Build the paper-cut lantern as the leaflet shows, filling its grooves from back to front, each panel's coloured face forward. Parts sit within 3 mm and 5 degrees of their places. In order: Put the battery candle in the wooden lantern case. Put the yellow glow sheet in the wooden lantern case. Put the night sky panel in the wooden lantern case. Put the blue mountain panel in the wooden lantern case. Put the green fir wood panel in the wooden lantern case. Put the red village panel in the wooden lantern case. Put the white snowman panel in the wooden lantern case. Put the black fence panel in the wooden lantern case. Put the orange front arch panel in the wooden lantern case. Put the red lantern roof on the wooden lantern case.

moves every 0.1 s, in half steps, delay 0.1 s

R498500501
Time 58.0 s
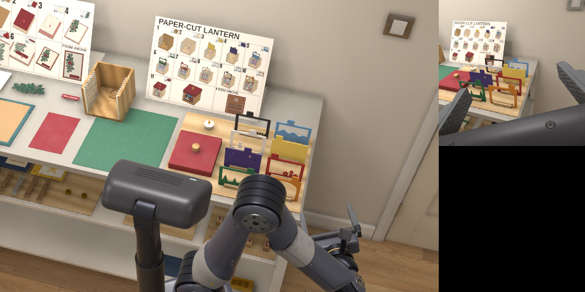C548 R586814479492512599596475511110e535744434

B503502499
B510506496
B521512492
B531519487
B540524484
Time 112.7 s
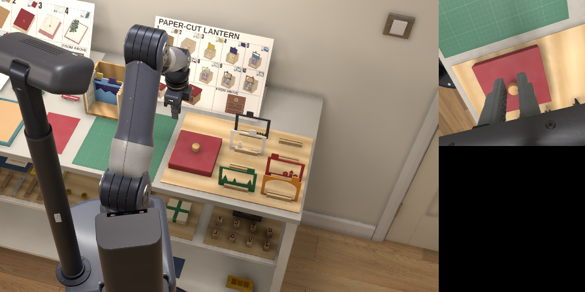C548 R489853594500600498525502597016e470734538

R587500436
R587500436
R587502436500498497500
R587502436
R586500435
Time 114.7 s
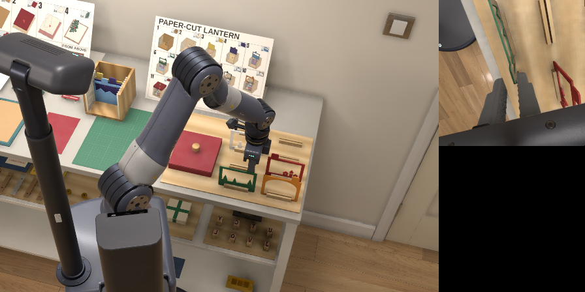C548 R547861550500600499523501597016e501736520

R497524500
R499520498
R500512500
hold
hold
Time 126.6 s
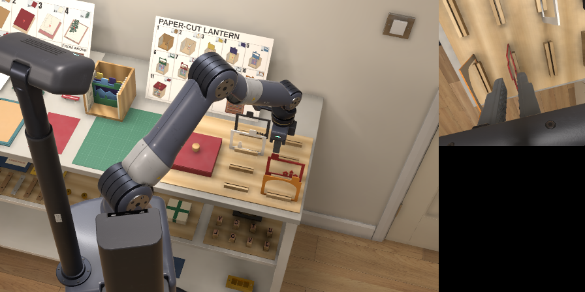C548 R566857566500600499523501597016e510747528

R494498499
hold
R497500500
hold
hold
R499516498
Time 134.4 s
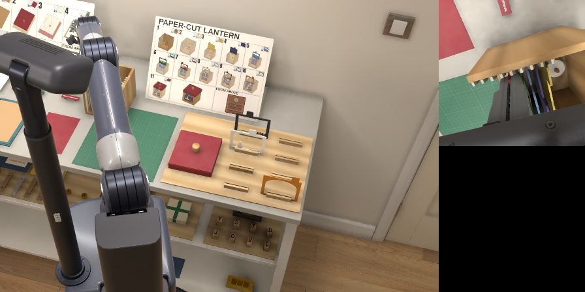C548 R416864641501600497526503597001e435769568

hold
hold
R502500499500500500515
hold
hold
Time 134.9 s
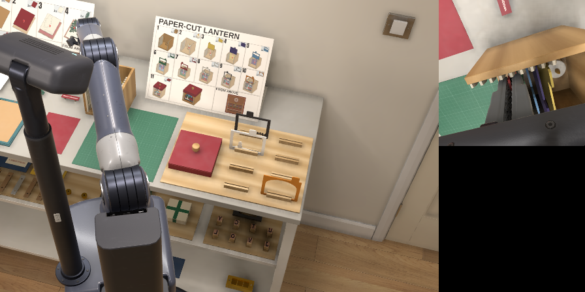C548 R416865641501600497526503597009e435770568

hold
R502492499
R502472499
R506448498
R528436491
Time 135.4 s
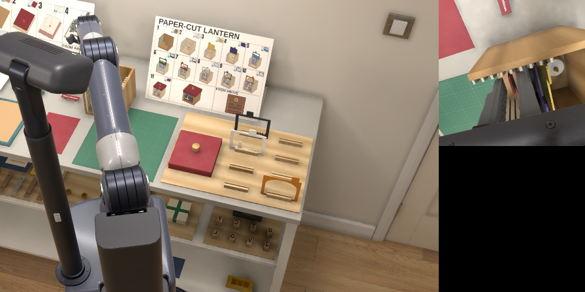C548 R416861641501600497526503597016e435769568

R554440482
R579462472
R597488466
R605500463
R605502463
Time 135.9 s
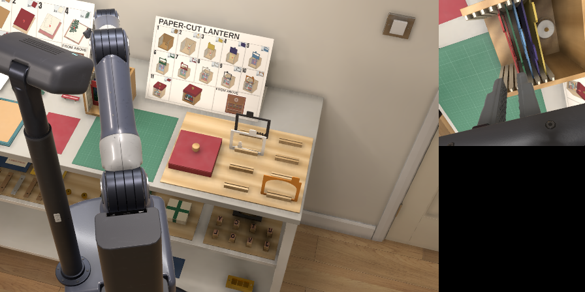C548 R434851634500600497526503597016e444756561

R602502463502500499500
R605500463
R604500461
R602502463500498500500
R602500463
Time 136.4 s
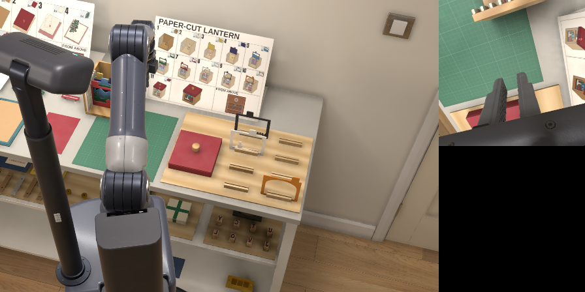C548 R462852624500600497526502597016e458746555

R605500463
R605500463
R603502464502500499500
R602500463
R601500464
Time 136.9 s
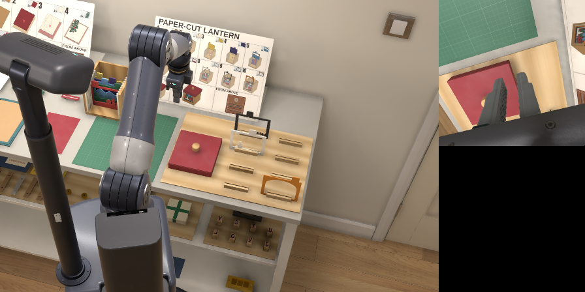C548 R490853613500600498525502597016e471743549

R603502464
R603502464
R601500464502498499500
R601500464
R603502464
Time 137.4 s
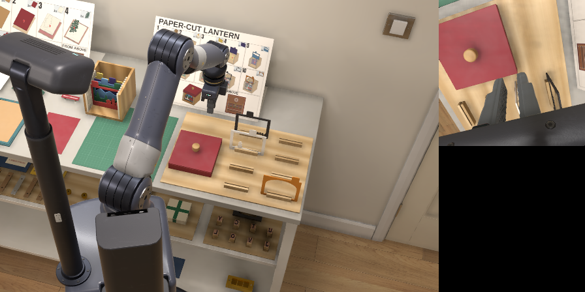C548 R518853603500600499524501597016e484742544

R601504464
R599508465
R596512465
R578512471
R553508480
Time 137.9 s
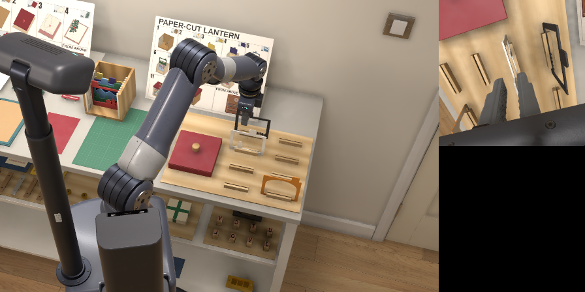C548 R545856592499600498524502597016e498747541

R526504491
hold
R500498500
hold
R499502498
R500516500
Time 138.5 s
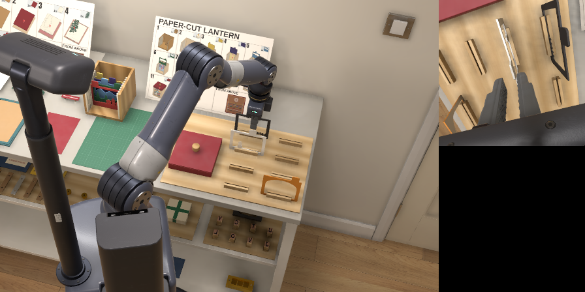C548 R550857590500600498524502597016e502749540

R500532500
R500534500
R499528498499500498500
R500522500
R497520500
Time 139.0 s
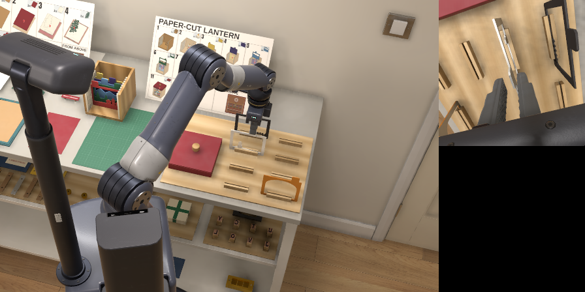C548 R550864591500600498524502597016e504752542

R499510498
R499502498
hold
R499498498502500499484
hold
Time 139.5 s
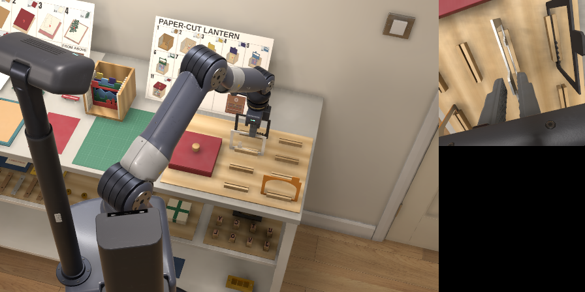C548 R550867591500600498524502597016e505754543

hold
hold
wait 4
R496500498
hold
hold
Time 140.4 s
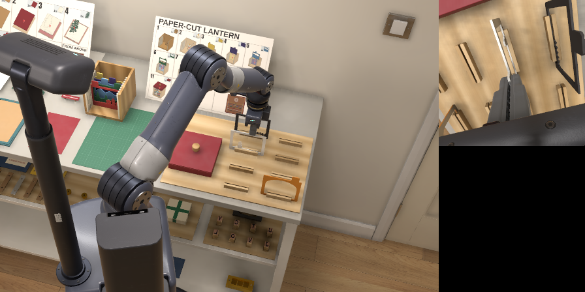C548 R550866591501600499524501597001e505753543

hold
R494474499
R487448502
R463432511
R436432518
R421432525
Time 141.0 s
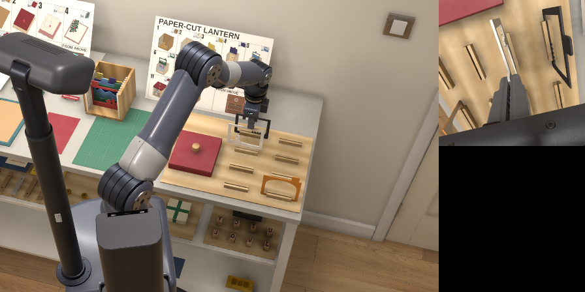C548 R546857592501600498524501597001e500748541

R415432527
R412438527500500503500
R409444529
R407450530
R403456531
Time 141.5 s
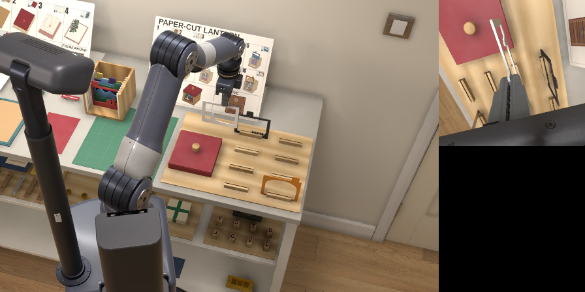C548 R524840600501600498524501597001e485738538

R400464531
R400470531498500501500
R399476532
R400484533
R395490534
